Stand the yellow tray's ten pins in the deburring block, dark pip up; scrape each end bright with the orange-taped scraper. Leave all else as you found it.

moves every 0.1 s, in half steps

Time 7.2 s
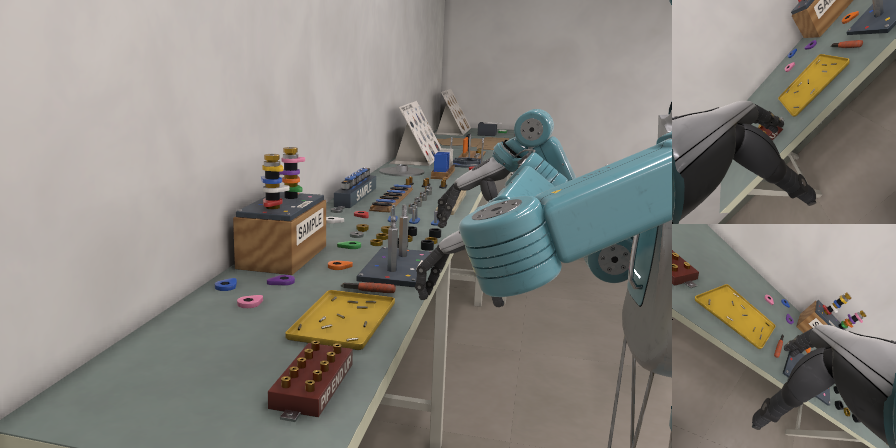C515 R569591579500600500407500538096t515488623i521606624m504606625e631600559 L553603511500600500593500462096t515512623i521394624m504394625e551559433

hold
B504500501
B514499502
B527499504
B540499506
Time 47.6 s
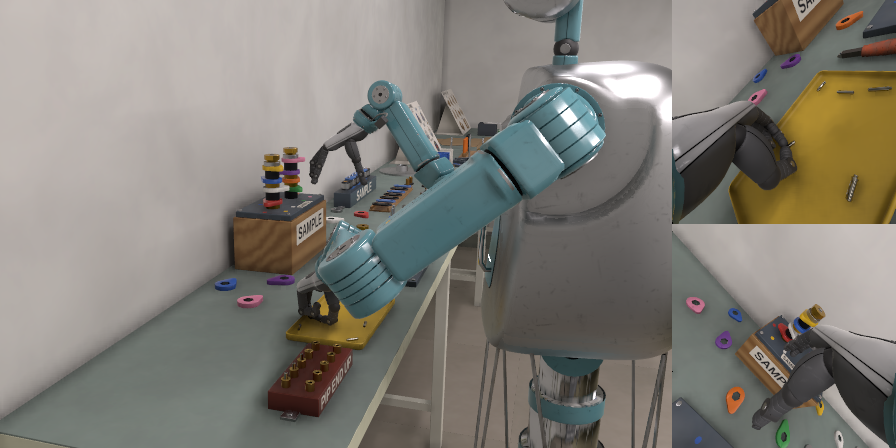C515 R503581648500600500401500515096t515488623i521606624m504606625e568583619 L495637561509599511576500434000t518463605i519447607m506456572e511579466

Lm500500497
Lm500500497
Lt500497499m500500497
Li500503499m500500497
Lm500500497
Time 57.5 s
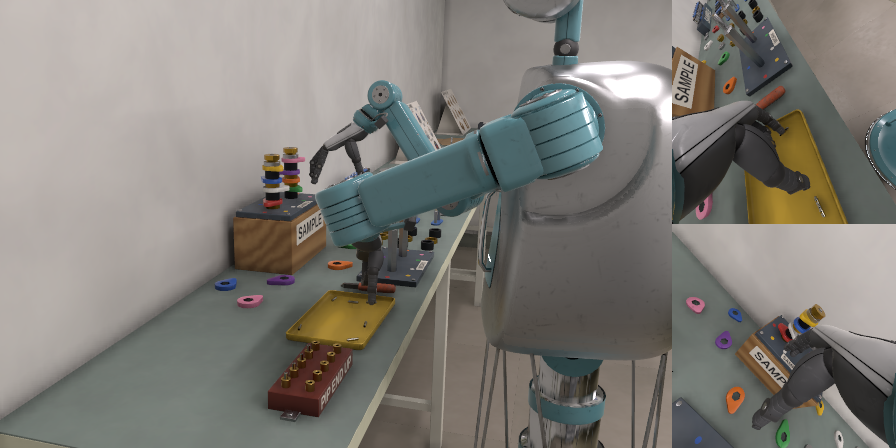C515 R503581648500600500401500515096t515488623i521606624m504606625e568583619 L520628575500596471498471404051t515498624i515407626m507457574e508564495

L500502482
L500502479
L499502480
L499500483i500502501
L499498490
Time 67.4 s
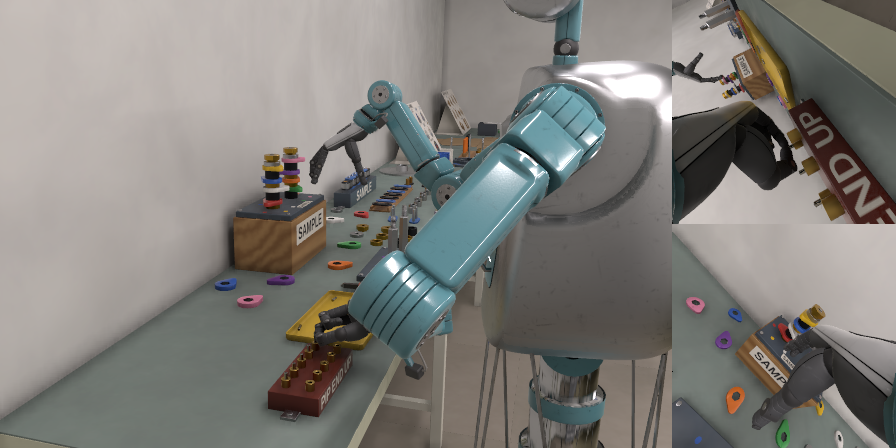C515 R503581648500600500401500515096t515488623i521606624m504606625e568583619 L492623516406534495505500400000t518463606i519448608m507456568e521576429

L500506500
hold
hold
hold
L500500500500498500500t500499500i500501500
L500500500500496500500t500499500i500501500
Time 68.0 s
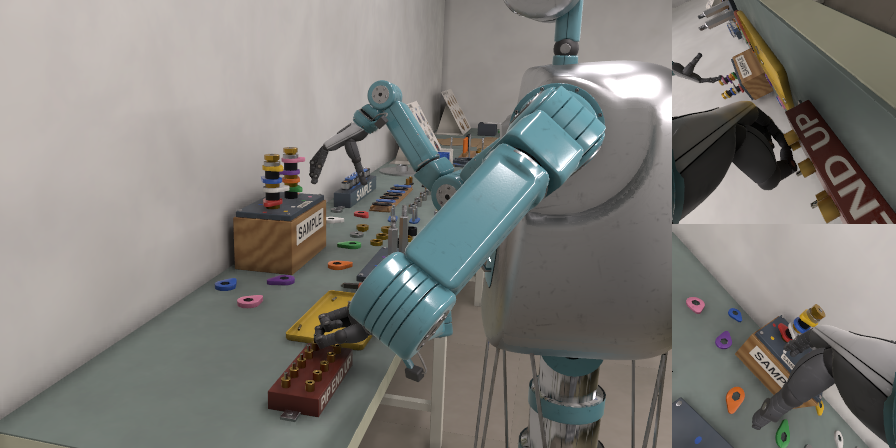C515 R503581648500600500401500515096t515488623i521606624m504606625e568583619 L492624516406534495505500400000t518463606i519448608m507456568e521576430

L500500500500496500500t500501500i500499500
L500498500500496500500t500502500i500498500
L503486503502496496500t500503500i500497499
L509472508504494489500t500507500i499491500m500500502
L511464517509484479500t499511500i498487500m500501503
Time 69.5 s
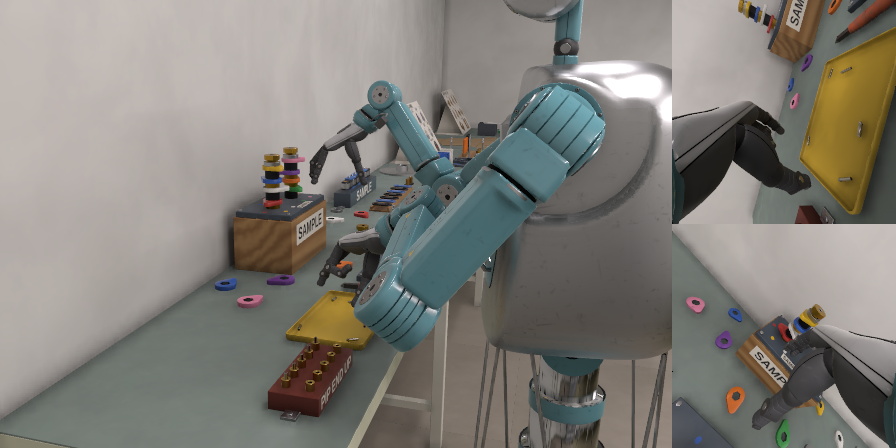C515 R503581648500600500401500515096t515488623i521606624m504606625e568583619 L504613547460590484571520433051t516498624i515408625m506456574e524592469

L512520561544468481500t499500500
L510524546544470487500
L507526533539476490500
L504526520527484495500
L502524512516490497500
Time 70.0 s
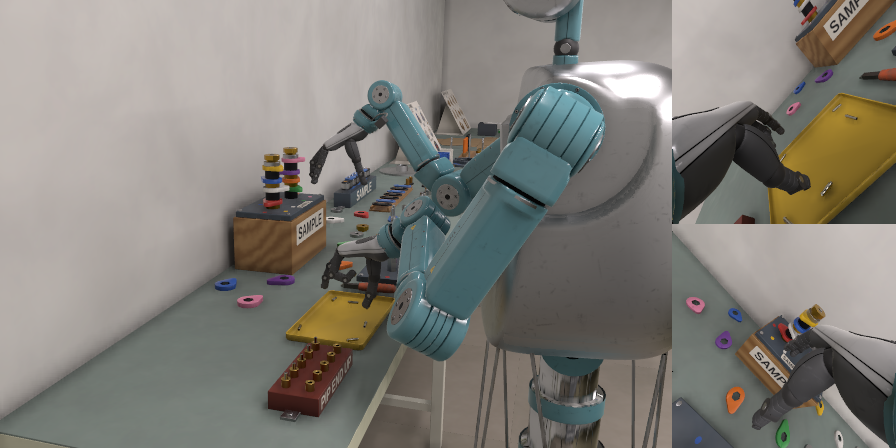C515 R503581648500600500401500515096t515488623i521606624m504606625e568583619 L507620559473596509588528461051t516498624i515408625m506456574e535599474

L501514504
L501506502
hold
hold
hold
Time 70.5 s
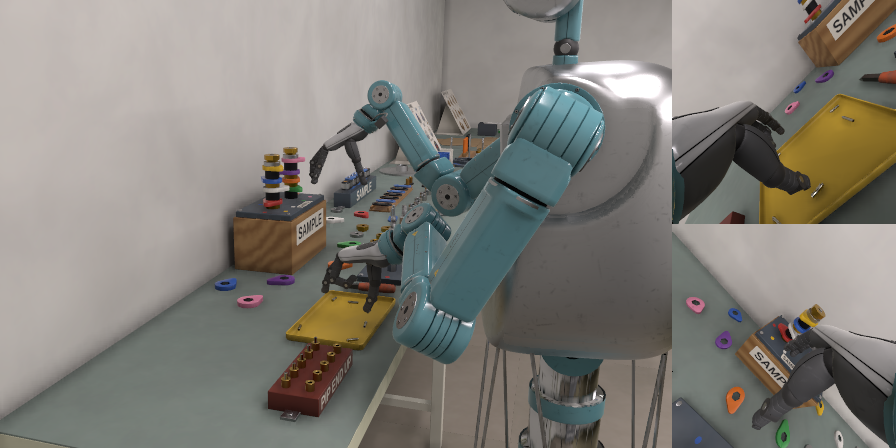C515 R503581648500600500401500515096t515488623i521606624m504606625e568583619 L507622560473596511588529463051t516498624i515408625m506456574e537600474

L499508498501496502500
L499516496501494502500e502500499
L500520497
L499518498498498501500
L500516500
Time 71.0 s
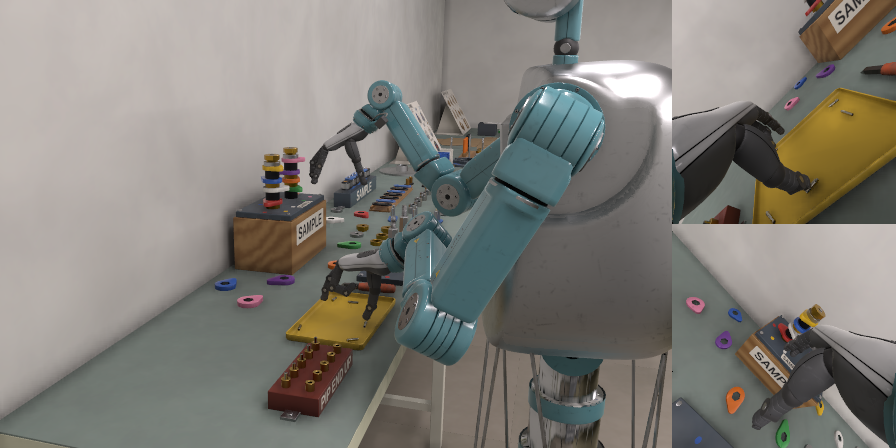C515 R503581648500600500401500515096t515488623i521606624m504606625e568583619 L507626559472595510589530466051t516498624i515408625m506456574e537600473

L500512500
L500508500
L500506500
hold
hold
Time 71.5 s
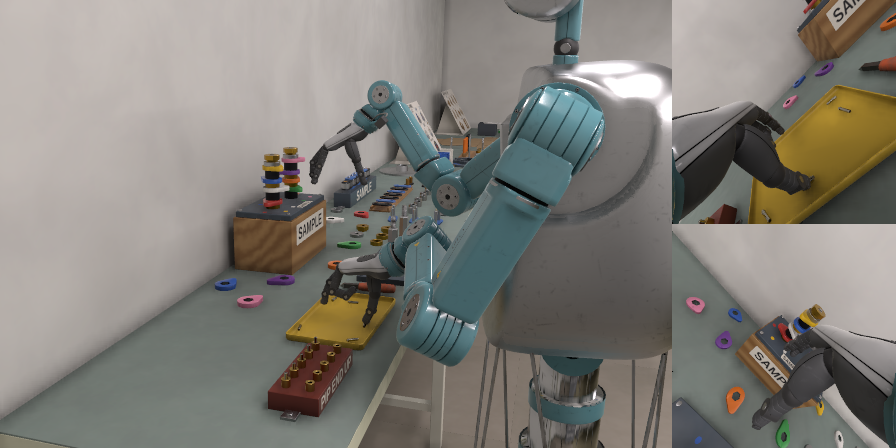C515 R503581648500600500401500515096t515488623i521606624m504606625e568583619 L507627560472595510589530466051t516498624i515408625m506456574e538600473

hold
L498498501503500503500
L497498500504500507500t499500500
L496498501506500510500
L494496502505500512500
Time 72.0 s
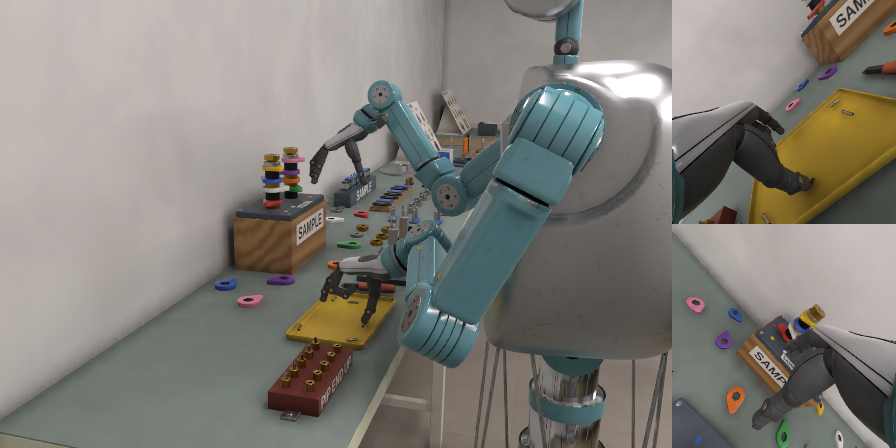C515 R503581648500600500401500515096t515488623i521606624m504606625e568583619 L506627560467593513587536467051t515499624i515408625m506456574e538600472

L490498503505500512500
L485498504505500512500
L481500506
L480500507t501499500
L478502508
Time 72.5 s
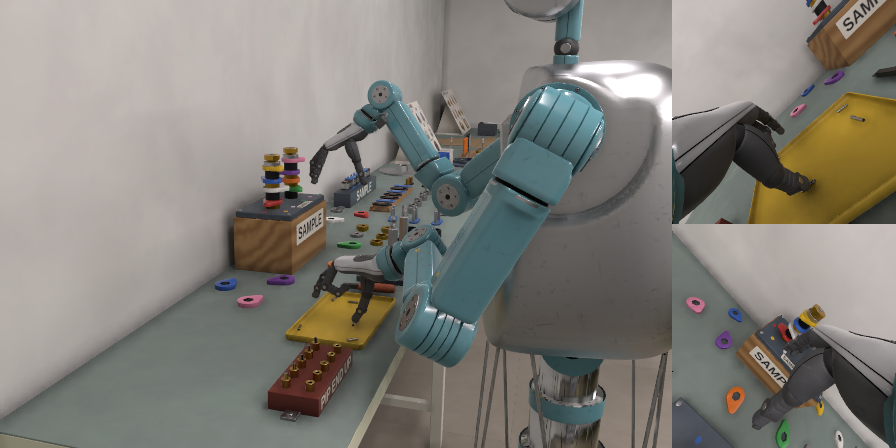C515 R503581648500600500401500515096t515488623i521606624m504606625e568583619 L502626561462591515585541468051t514498624i515408625m506456574e537600472

L479500510
L482500507
L488500505
L496498501
L500494500
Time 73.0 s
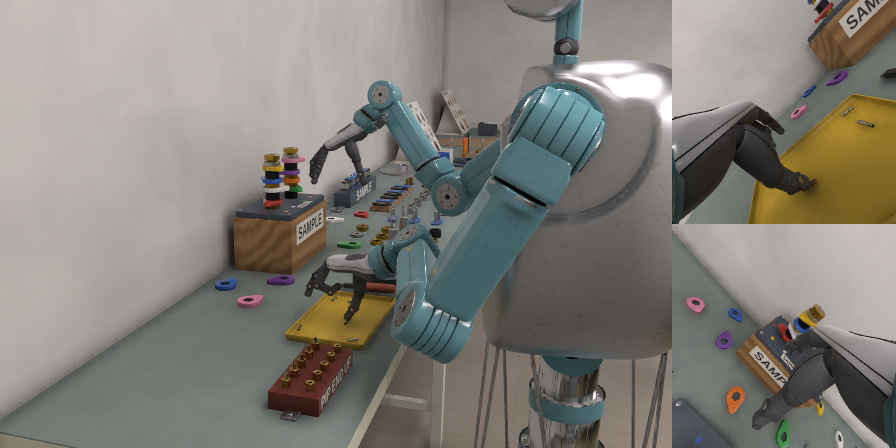C515 R503581648500600500401500515096t515488623i521606624m504606625e568583619 L499626563461591515585542468051t515498624i515408625m506456574e536599474

hold
hold
hold
L502500499500500494500t500496497i500507492e492498496
L503502495504502486500t501491491i501512484
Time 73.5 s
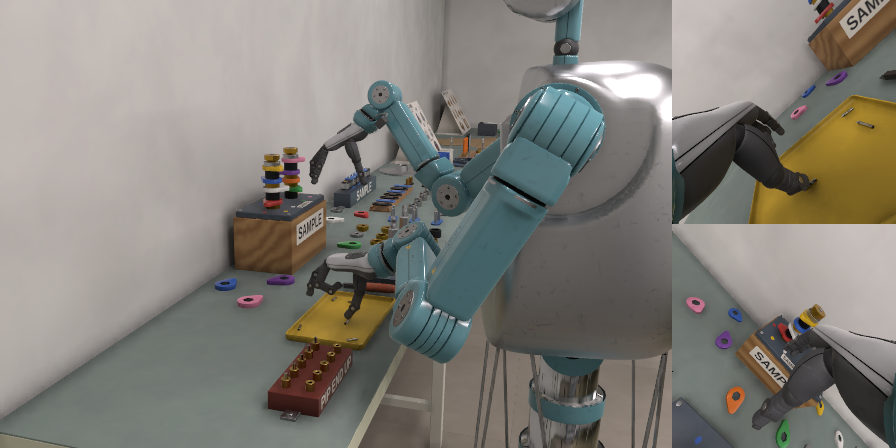C515 R503581648500600500401500515096t515488623i521606624m504606625e568583619 L499625562464592516586539468045t515495623i515414621m506456574e535599473

L507502489508504478500t501487483i501512483
L510504484510504468500i501510490
L513506476513504460500t500490491i501510497
L517510470515504456500t500490497i501511500
L515510474515502461500t501490499i502512500
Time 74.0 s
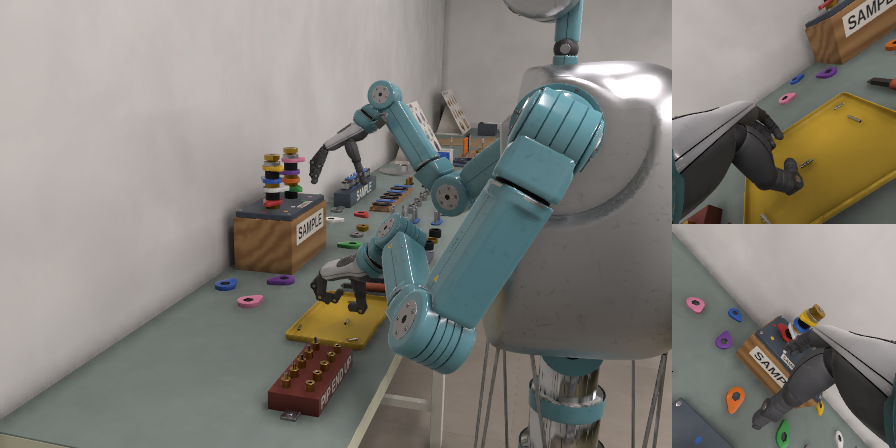C515 R503581648500600500401500515096t515488623i521606624m504606625e568583619 L503627557495596527594513468019t516478607i517432608m506456574e535599465

L510510481511500467500t502491499i501505499
L507510489509500477500t501494499i501505499e496494480
L503508495506500485500t501495500i500503500
Lt500499500i500502500
Lt500498498i501508497m500500498
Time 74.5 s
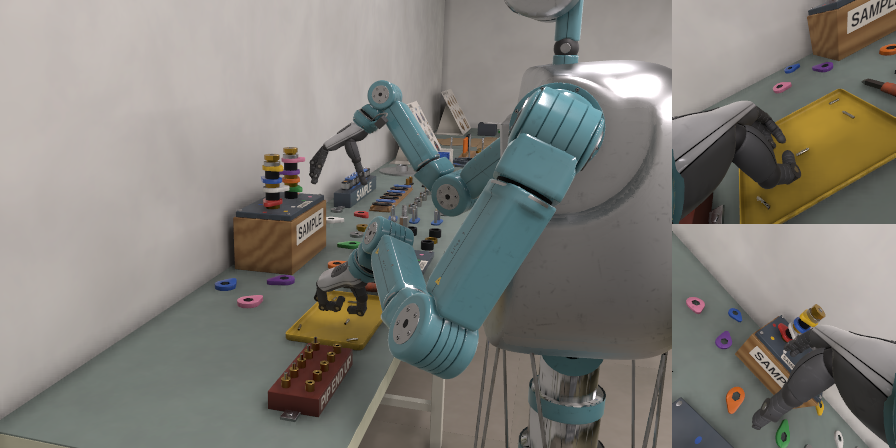C515 R503581648500600500401500515096t515488623i521606624m504606625e568583619 L505629555510594532595501468008t518470607i518438608m506456574e535598460

Lt500499500i500501500m500500501
Lt500498499i500502499m500500501
Lt501492497i501505497m500500498
Lt500499501i500498501m500500501
L501502502m500500501
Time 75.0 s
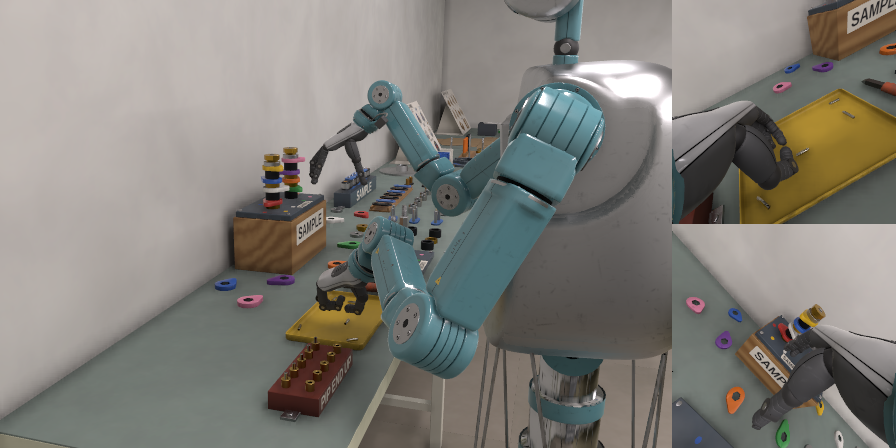C515 R503581648500600500401500515096t515488623i521606624m504606625e568583619 L505629555510594532595501468001t518465605i519442606m506457573e535598460

L504512507
L506522516
L507526518500500497500
L506524513
L504520507
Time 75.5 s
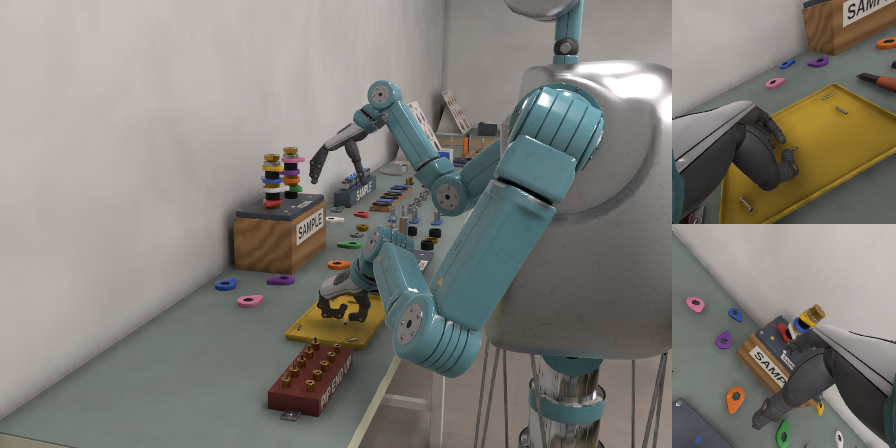C515 R503581648500600500401500515096t515488623i521606624m504606625e568583619 L507635559511594532595499468005t518467607i518439608m506457575e536599463

L501516502
L500512500
L500508500
hold
hold
Lt500495500i500505500
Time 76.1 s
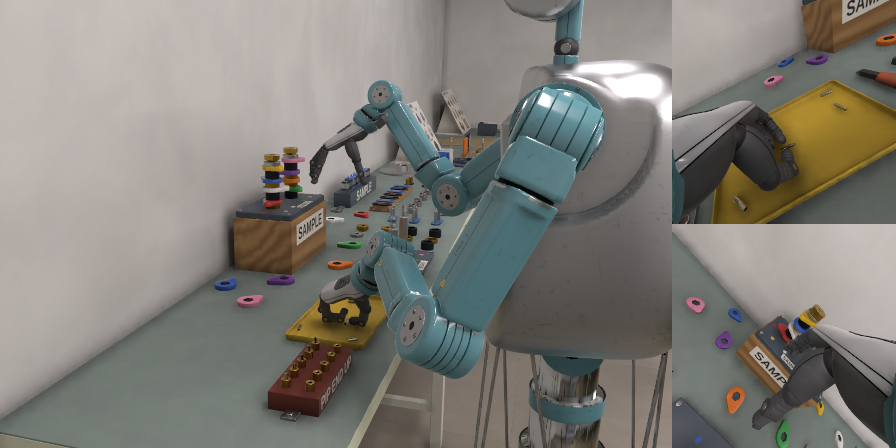C515 R503581648500600500401500515096t515488623i521606624m504606625e568583619 L507636559511594532595500468005t518467606i518439608m506457575e537600463

hold
Li500505500
Li501505500
Li501505500
Lt500499500i501505500
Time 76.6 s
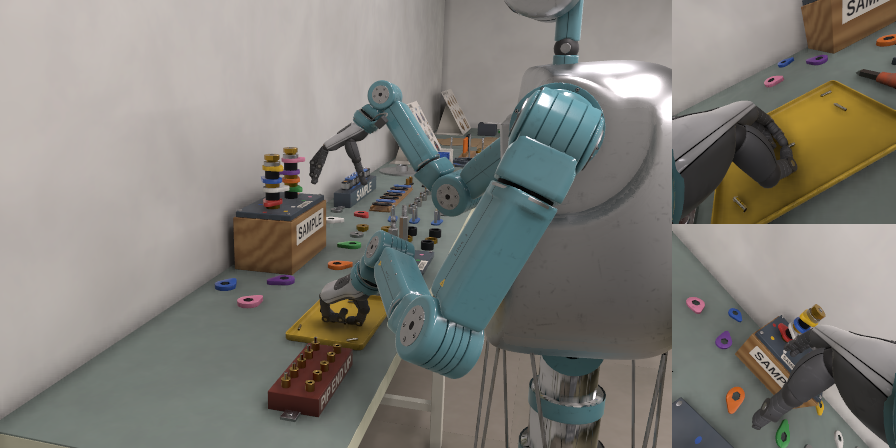C515 R503581648500600500401500515096t515488623i521606624m504606625e568583619 L507636559511594533595500468000t518462606i519446608m506457574e537600463

Lt500502499i500501499
Lt500500498i500502498m500500498
Lm500500497
Lt500498499i500503499m500500497
Lm500500497
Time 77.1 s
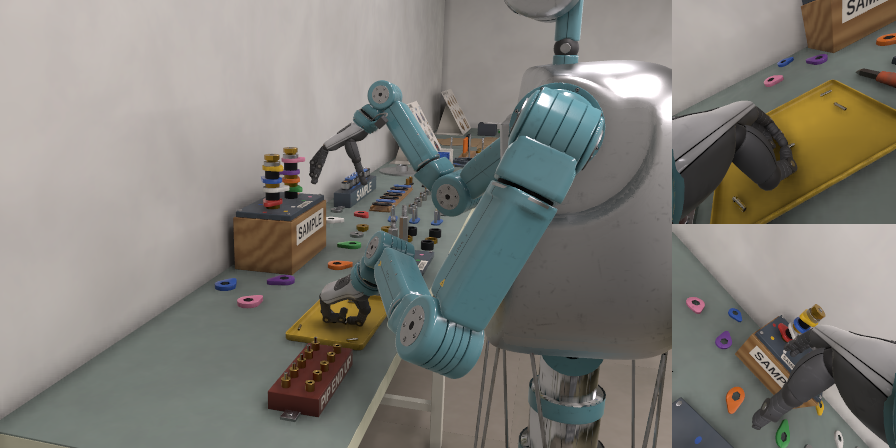C515 R503581648500600500401500515096t515488623i521606624m504606625e568583619 L507637559511594532595500468000t518463605i519447607m506457572e537600463

Lm500500497
Lm500500497
L502498499m500500497
L502492499t500498500m500500497
L500482500i500501500
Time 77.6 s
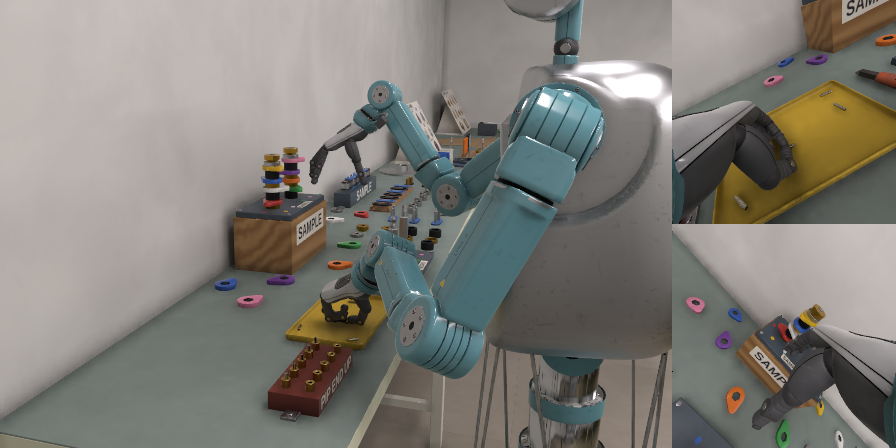C515 R503581648500600500401500515096t515488623i521606624m504606625e568583619 L507636559511594532595499468000t518463606i519447607m506456567e537600463

L497474500
L498476501m500500501
L500488500i500502499
hold
hold
hold
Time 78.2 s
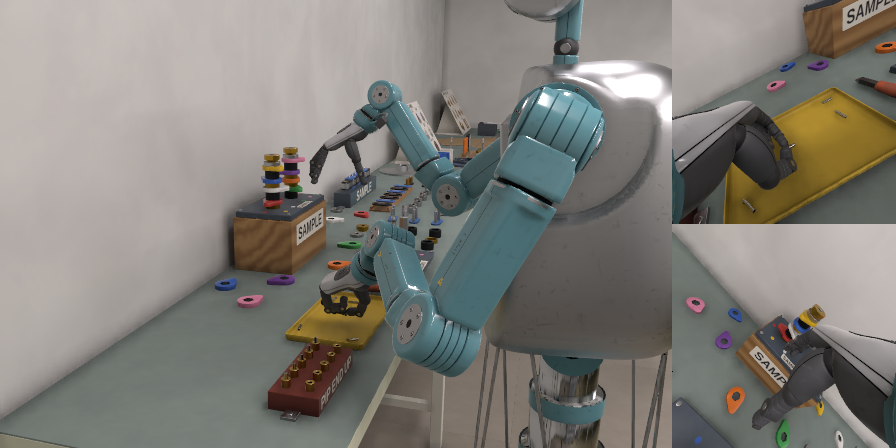C515 R503581648500600500401500515096t515488623i521606624m504606625e568583619 L507632559511594532595500468000t518463606i519447608m506456567e536599463

L499488496494502502500
L498476488485506504500
L496468474472512510500
L494468458463516515500e457474505
L487466438456518519500e452470493
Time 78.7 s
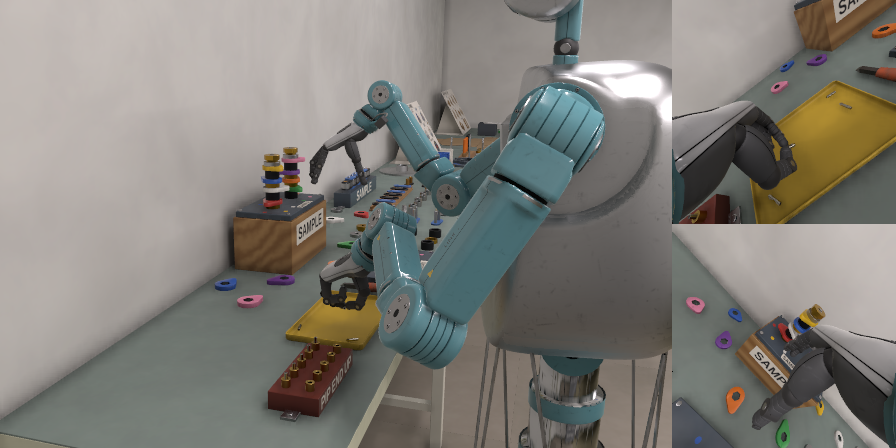C515 R503581648500600500401500515096t515488623i521606624m504606625e568583619 L506626553506599515592500461000t518463606i519447608m506456567e530596464

L485466421453518522500e456468482
L485468411454518523500e461468470
L485472405457518523500
L484478404460518524500
L484482404461516522500
